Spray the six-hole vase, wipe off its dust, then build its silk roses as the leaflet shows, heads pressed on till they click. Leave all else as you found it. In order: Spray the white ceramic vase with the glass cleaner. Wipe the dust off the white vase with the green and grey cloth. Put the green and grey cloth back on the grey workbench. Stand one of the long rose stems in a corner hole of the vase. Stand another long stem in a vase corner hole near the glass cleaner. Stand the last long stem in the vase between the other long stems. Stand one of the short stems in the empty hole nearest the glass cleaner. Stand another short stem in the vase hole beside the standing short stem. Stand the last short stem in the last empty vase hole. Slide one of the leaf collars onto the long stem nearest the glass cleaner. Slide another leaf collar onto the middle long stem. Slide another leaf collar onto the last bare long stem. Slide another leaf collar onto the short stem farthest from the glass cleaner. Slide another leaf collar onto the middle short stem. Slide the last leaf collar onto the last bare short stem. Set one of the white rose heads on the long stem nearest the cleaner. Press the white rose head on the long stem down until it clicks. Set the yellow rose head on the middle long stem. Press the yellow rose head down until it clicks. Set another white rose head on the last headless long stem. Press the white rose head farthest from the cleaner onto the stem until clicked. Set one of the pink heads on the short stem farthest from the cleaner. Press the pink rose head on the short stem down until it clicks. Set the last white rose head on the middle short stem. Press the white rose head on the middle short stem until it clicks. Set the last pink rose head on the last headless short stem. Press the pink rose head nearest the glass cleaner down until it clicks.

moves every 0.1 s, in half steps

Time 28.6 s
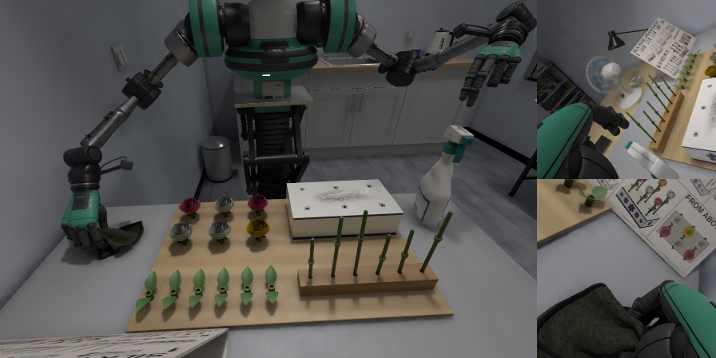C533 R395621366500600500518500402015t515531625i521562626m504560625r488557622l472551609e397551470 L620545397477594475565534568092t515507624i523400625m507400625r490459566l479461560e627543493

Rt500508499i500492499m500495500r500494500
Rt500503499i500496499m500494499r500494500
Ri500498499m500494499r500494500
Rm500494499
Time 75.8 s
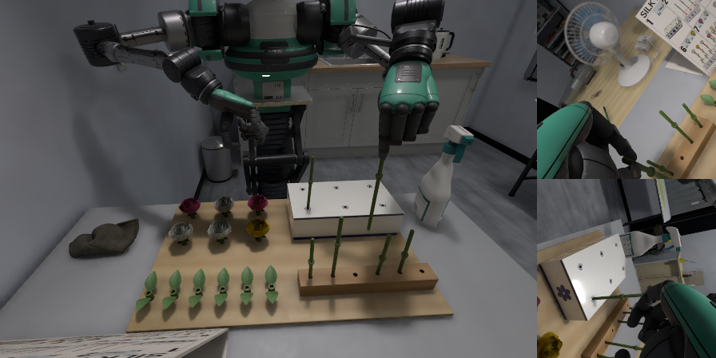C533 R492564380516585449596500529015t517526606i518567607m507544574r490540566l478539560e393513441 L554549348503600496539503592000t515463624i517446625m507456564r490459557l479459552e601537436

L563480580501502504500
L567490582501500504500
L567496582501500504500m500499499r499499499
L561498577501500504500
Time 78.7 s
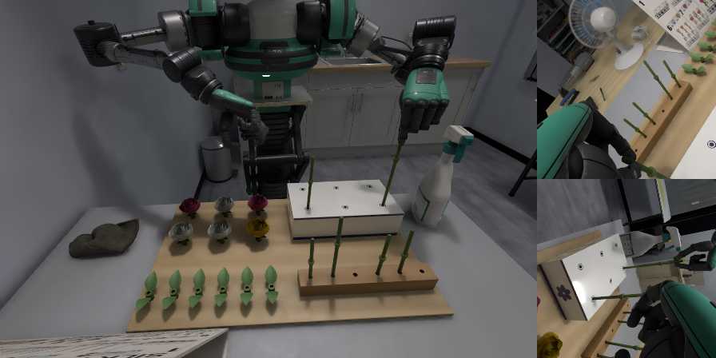C533 R492564380516585449596500529015t517526606i518567607m507544574r490540566l478539560e393513441 L574558374498600496539505592000t516462624i516445625m507454563r490457556l478458551e623540467

L498536501t501493498i501508498
L500548500t500497499i500503499
L500546500t500501500i500499500
L500538500t500501500
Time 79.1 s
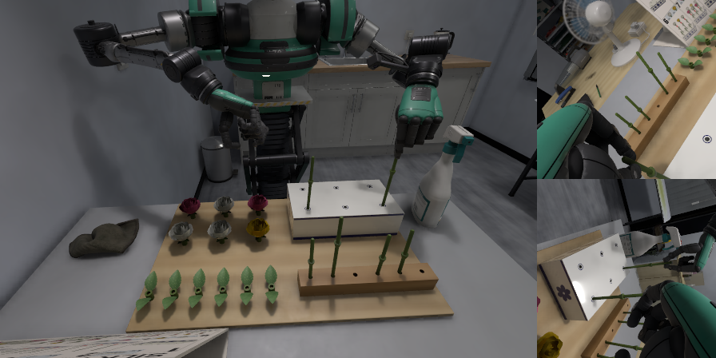C533 R492564380516585449596500529015t517526606i518567607m507544574r490540566l478539560e393513441 L574565374498600496539505592000t516463624i516445626m507455563r490457556l478458551e623543469

L500526500t500502500i500498500
L500514500t500502500i500498500
Lt500506500i499493500m500500502r500501501l500501501
Lt500506500i499492499m500503504r500501504
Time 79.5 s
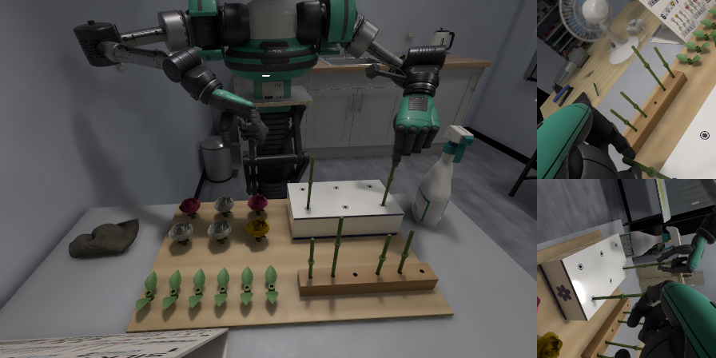C533 R492564380516585449596500529015t517526606i518567607m507544574r490540566l478539560e393513441 L574570374498600496539505592003t515466624i516442626m507455563r490458556l478458551e623544470

Lm500501504l501502505
Li500497500m500501507r500501507l501501504
Lm500500505l501502504
L501496502m500500503r500501505l500501504
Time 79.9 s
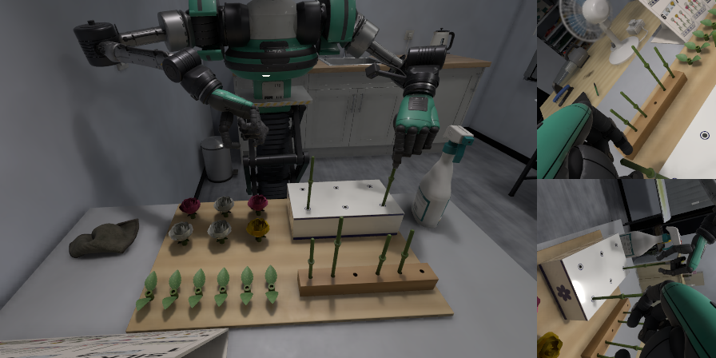C533 R492564380516585449596500529015t517526606i518567607m507544574r490540566l478539560e393513441 L574570374498600496539505592010t515471624i515435625m507456569r490459562l479460555e623544470

L500480500m500500502r500500502l500500504
L496462498m500500502r500500502l500500502
L480452482l500500501
L464456462502502499500m499500502
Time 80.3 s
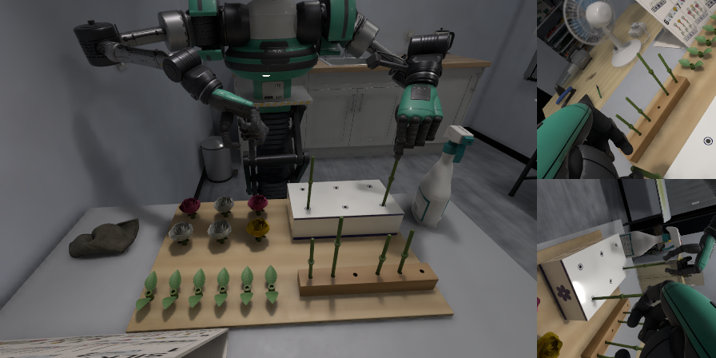C533 R492564380516585449596500529015t517526606i518567607m507544574r490540566l478539560e393513441 L573564372498600496539505592010t515471624i516435625m507457572r490460566l478461559e622543467

L443474440503500497500m499500502
L429496426503500497500
L421506420503500497500
L423508419503500497500i499500500
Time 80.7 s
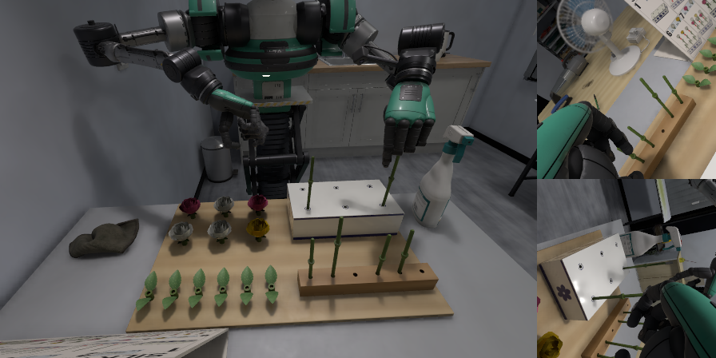C533 R492564379516585449596500529015t517526606i518567607m507544574r490540566l478539560e393513441 L561561360499600498539502592010t515471624i516435625m506457574r490460566l478461559e609544448

L423508419503500497500
L421508420503500497500
L421508420503500497500
L424508423
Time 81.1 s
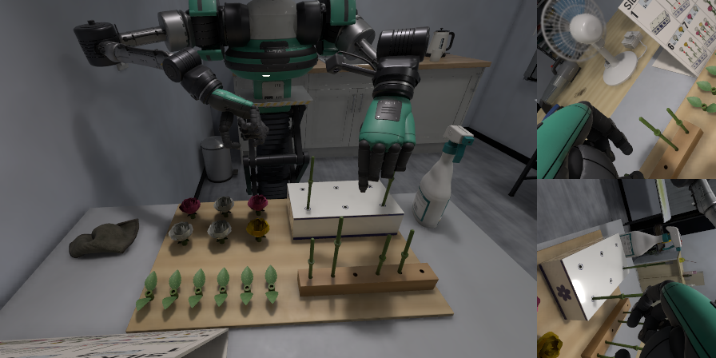C533 R492564380516585449596500529015t517526606i518567607m507544574r490540566l478539560e393513441 L543563340502600503540497592010t515471624i515435626m506457574r490460566l478461559e590539432

L437508436500500497500
L456506453
L480504475
L495502491
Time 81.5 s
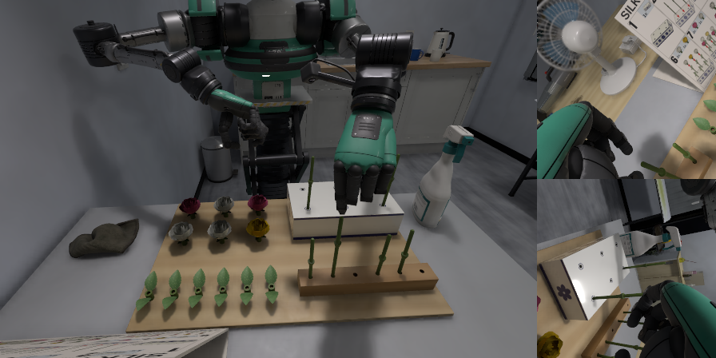C533 R492564379516585449596500529015t517526606i518567607m507544574r490540566l478539560e393513441 L533564330503600503540496592010t515471624i515435626m506457574r490460566l478461559e577532424

L502500499
hold
L500504500
L499522498502498499500
